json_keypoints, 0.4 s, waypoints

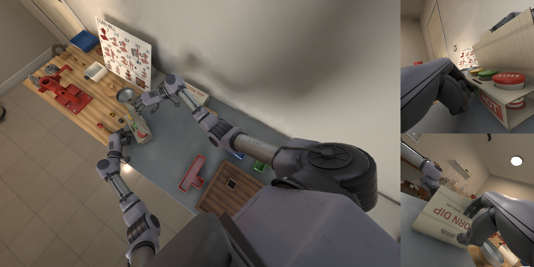R 633 -28 950, 17 57 -81, 23 77 59, 48, tips 15 16 125, 23 78 125, 5 79 125, -14 79 121, -35 79 109. L 645 114 864, 36 -64 -68, -79 18 -58, 0, tips 21 -44 80, 20 -47 125, 5 -43 75, -11 -40 66, -27 -38 59. Base. Camera 199 -34 1585, 24 -20 -95, -65 -76 0
{"right": {"points": [612.9, -95.5, 1047.1, 625.5, -53.8, 930.3, 641.3, -1.5, 970.2], "thumb": [15.1, 15.6, 124.6], "index": [23.3, 78.1, 125.5], "middle": [5.0, 78.5, 125.1], "ring": [-13.6, 78.5, 121.5], "little": [-34.7, 78.7, 109.4]}, "left": {"points": [602.0, 190.6, 945.4, 636.7, 115.6, 857.8, 652.6, 112.0, 869.5], "thumb": [21.1, -44.2, 80.1], "index": [20.4, -47.2, 124.6], "middle": [5.0, -43.5, 74.7], "ring": [-11.3, -40.2, 66.3], "little": [-27.0, -37.6, 59.3]}, "base": [0.0, 0.0, 0.000]}

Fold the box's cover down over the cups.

{"right": {"points": [612.9, -95.5, 1047.2, 625.5, -54.0, 930.2, 641.4, -1.3, 970.5], "thumb": [15.1, 15.2, 123.8], "index": [23.2, 78.4, 125.7], "middle": [5.0, 78.7, 125.2], "ring": [-13.7, 78.3, 121.4], "little": [-34.4, 78.9, 109.4]}, "left": {"points": [600.4, 175.6, 945.5, 634.9, 100.6, 857.9, 650.8, 96.9, 869.5], "thumb": [21.0, -44.7, 80.2], "index": [20.2, -47.2, 124.8], "middle": [5.0, -43.7, 75.4], "ring": [-11.8, -40.0, 66.6], "little": [-26.9, -37.6, 59.2]}, "base": [-0.1, 0.0, 0.000]}
